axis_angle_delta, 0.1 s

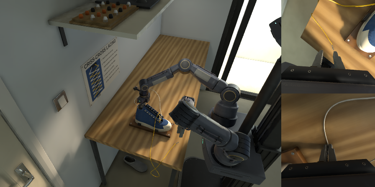R 631 -193 12, 0 0 -100, -33 -94 0, 3. L 324 57 100, 3 29 -96, 43 -87 -25, 30. Base. Camera 363 818 1047, 21 -73 -65, -96 -28 0

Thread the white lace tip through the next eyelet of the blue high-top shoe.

right position: 0.0 0.0 0.2; gripper: 0.2
left position: 0.1 0.1 0.0; rotation: -0.68 0.46 -0.57 0.4
base: 0.0 0.0 0.0
